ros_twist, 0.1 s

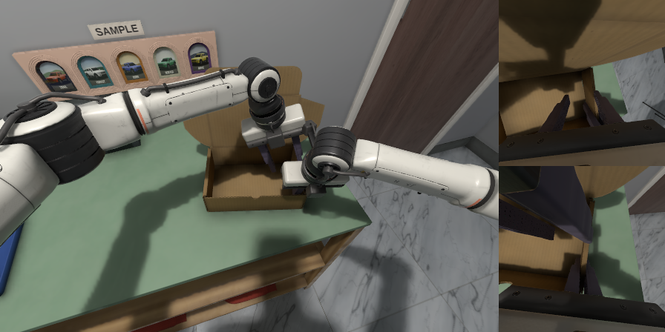R 472 -148 778, 30 -1 -95, 0 -100 1, 9. L 525 -112 840, 7 -32 -95, 0 -95 32, 61. Base. Head -2 50. Camera 147 -3 1285, 64 -2 -77, -4 -100 0

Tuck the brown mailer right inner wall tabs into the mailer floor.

right_twist: {linear: {x: -0.002, y: 0.000, z: -0.021}, angular: {x: 0.00, y: 0.00, z: 0.00}}
right_gripper: {position: 0.006}
left_twist: {linear: {x: 0.001, y: 0.003, z: -0.069}, angular: {x: 0.00, y: 0.00, z: 0.00}}
left_gripper: {position: 0.060}
cmd_vel: {linear: {x: 0.000, y: 0.000}, angular: {z: 0.00}}
head: {pan: 0.00, tilt: 0.00}
